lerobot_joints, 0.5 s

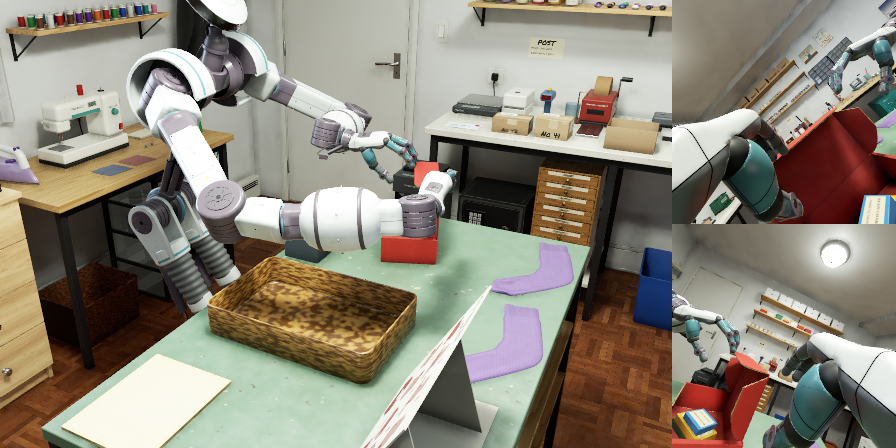R joints 77 42 -46 64 140 -73 -72, 818 -218 223, -1 73 -68, 21 67 71, 86, tips 22 5 153, 30 110 155, 6 111 154. L joints 75 39 -75 133 -16 -91 71, 661 37 213, 68 8 -73, -73 9 -68, 70, tips 21 -13 155, 31 -103 156, 6 -103 156. Torso joints 497. Base. Camera 1055 -1731 843, -29 87 -41, 95 32 0
{"right_j1.pos": 77.3, "right_j2.pos": 41.8, "right_j3.pos": -45.7, "right_j4.pos": 64.0, "right_j5.pos": 140.2, "right_j6.pos": -73.5, "right_j7.pos": -72.2, "right_grip.pos": 72, "right_thumb_x.pos": 21.7, "right_thumb_y.pos": 4.7, "right_thumb_z.pos": 153.4, "right_index_x.pos": 30.1, "right_index_y.pos": 110.2, "right_index_z.pos": 155.1, "right_middle_x.pos": 5.8, "right_middle_y.pos": 111.2, "right_middle_z.pos": 154.2, "left_j1.pos": 74.7, "left_j2.pos": 38.7, "left_j3.pos": -74.7, "left_j4.pos": 133.3, "left_j5.pos": -16.1, "left_j6.pos": -90.7, "left_j7.pos": 70.7, "left_grip.pos": 59, "left_thumb_x.pos": 21.3, "left_thumb_y.pos": -12.6, "left_thumb_z.pos": 154.6, "left_index_x.pos": 30.9, "left_index_y.pos": -103.1, "left_index_z.pos": 156.2, "left_middle_x.pos": 5.6, "left_middle_y.pos": -103.2, "left_middle_z.pos": 155.8, "t1.pos": 497.0, "forward.pos": 0.0, "left.pos": 0.0, "turn_left.pos": 0.0}

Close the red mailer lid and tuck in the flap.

{"right_j1.pos": 76.6, "right_j2.pos": 41.7, "right_j3.pos": -46.0, "right_j4.pos": 66.2, "right_j5.pos": 139.8, "right_j6.pos": -71.4, "right_j7.pos": -71.4, "right_grip.pos": 72, "right_thumb_x.pos": 21.7, "right_thumb_y.pos": 4.8, "right_thumb_z.pos": 153.5, "right_index_x.pos": 30.1, "right_index_y.pos": 110.3, "right_index_z.pos": 155.0, "right_middle_x.pos": 5.8, "right_middle_y.pos": 111.1, "right_middle_z.pos": 154.2, "left_j1.pos": 80.3, "left_j2.pos": 59.7, "left_j3.pos": -62.0, "left_j4.pos": 137.3, "left_j5.pos": 33.0, "left_j6.pos": -64.6, "left_j7.pos": 59.2, "left_grip.pos": 72, "left_thumb_x.pos": 21.0, "left_thumb_y.pos": -5.5, "left_thumb_z.pos": 153.6, "left_index_x.pos": 29.4, "left_index_y.pos": -110.7, "left_index_z.pos": 154.0, "left_middle_x.pos": 5.6, "left_middle_y.pos": -112.4, "left_middle_z.pos": 154.3, "t1.pos": 498.5, "forward.pos": 0.0, "left.pos": 0.0, "turn_left.pos": 0.0}
